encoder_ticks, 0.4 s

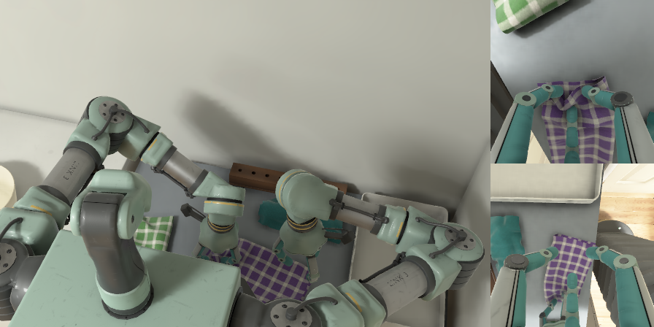R joints 71 46 -80 133 123 -128 -20, 361 -213 118, 0 -11 -99, -87 49 -6, 50, tips 0 -33 147, 28 17 147, -28 17 147. L joints 87 4 -118 103 -125 84 91, 395 -3 16, 5 13 -99, 98 20 7, 33, tips 0 25 147, 22 -12 147, -20 -12 145. Torso joints 391. Camera -302 -239 1205, 63 15 -76, 24 -97 0
2856,2573,1142,3559,3448,587,1821,50,0,-33,147,28,17,147,-28,17,147,3042,2089,700,3224,620,3002,3086,33,0,25,147,22,-12,147,-20,-12,145,391

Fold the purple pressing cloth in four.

2855,2573,1143,3559,3448,587,1820,50,0,-33,147,28,17,147,-29,17,147,3043,2096,698,3227,620,3000,3082,56,0,31,147,26,-16,147,-40,-23,148,390
